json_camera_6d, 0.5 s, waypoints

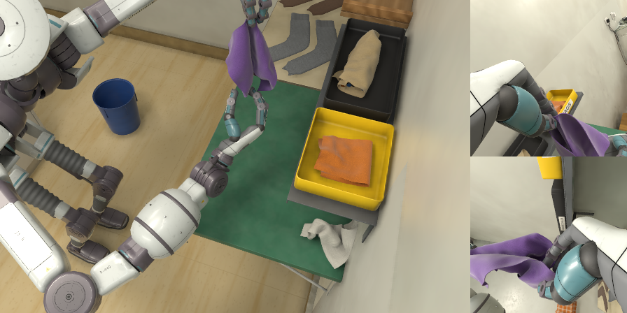R 23 -168 1073, -9 -100 -2, 99 -9 4, 27, tips 22 34 153, 30 81 154, 6 81 154. L 41 -319 894, 17 80 57, -39 -47 79, 0, tips 21 -49 154, 29 -63 155, 6 -59 154. Base. Camera 1918, -1 -56 -83
{"right": {"position": [0.023, -0.168, 1.073], "rotation": [0.046, 0.014, -0.999, 0.995, -0.090, 0.045], "gripper": 0.027, "thumb": [0.022, 0.034, 0.153], "index": [0.030, 0.081, 0.154], "middle": [0.006, 0.081, 0.154]}, "left": {"position": [0.041, -0.319, 0.894], "rotation": [-0.905, 0.358, -0.231, -0.389, -0.473, 0.790], "gripper": 0.000, "thumb": [0.021, -0.049, 0.154], "index": [0.029, -0.063, 0.155], "middle": [0.006, -0.059, 0.154]}, "base": [0.000, 0.000, 0.000]}

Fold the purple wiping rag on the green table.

{"right": {"position": [0.023, -0.171, 1.072], "rotation": [0.046, 0.014, -0.999, 0.995, -0.090, 0.044], "gripper": 0.025, "thumb": [0.022, 0.036, 0.153], "index": [0.030, 0.081, 0.154], "middle": [0.006, 0.081, 0.154]}, "left": {"position": [0.040, -0.319, 0.894], "rotation": [-0.905, 0.358, -0.231, -0.389, -0.473, 0.790], "gripper": 0.000, "thumb": [0.024, -0.077, 0.142], "index": [0.029, -0.043, 0.146], "middle": [0.007, -0.052, 0.150]}, "base": [-0.001, 0.000, 0.000]}
